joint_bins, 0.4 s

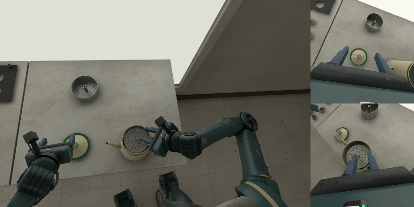R joints 62 34 -62 136 -130 87 48, 387 -22 210, 48 43 -77, 66 -75 -1, 31. L joints 42 64 -30 130 -122 84 41, 464 269 226, 62 -10 -78, -16 -99 0, 79. Torso joints 353. Base. Camera 269 89 899, 30 -25 -92, -35 -93 14

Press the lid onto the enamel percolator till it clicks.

129 175 152 122 143 116 121 72 81 134 113 131 85 91 143 125 129 128 128 128
